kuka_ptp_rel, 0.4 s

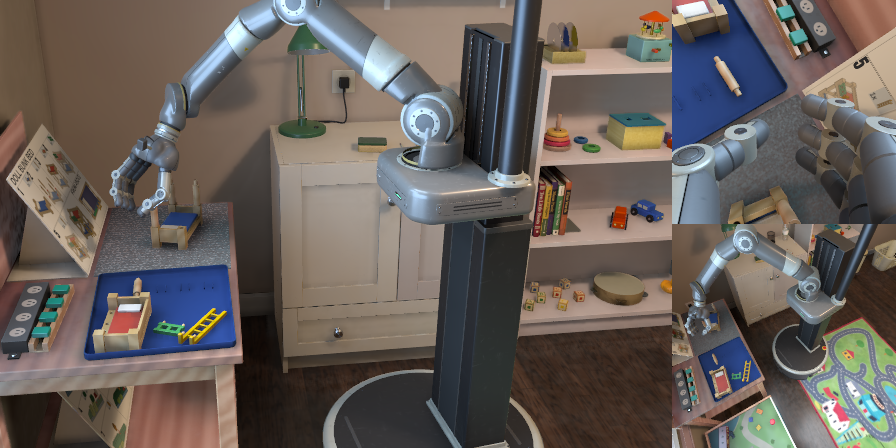R joints 37 48 6 88 36 44 -44, 716 -253 168, 50 30 -82, 73 -65 21, 28, tips 0 -27 176, 30 25 178, 0 24 178, -30 24 178. Torso joints 773. Base. Camera 735 1561 933, -25 -87 -42, -96 28 1

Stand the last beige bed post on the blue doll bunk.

PTP_REL {A1 -16.27, A2 5.49, A3 -4.27, A4 -10.77, A5 -32.14, A6 7.58, A7 16.67}
GRIP(27.6)
